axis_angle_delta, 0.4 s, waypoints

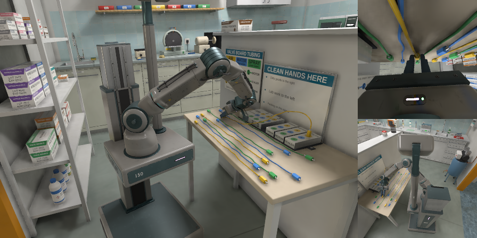R 10 545 727, -75 -2 -66, 4 -100 -2, 16. Base. Camera 884 -295 1193, -79 48 -37, 53 84 -5

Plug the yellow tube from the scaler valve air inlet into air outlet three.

position: 2.0 -0.1 3.8; rotation: 0.15 -0.87 0.47 16.6; gripper: 0.0
base: 0.0 0.0 0.0
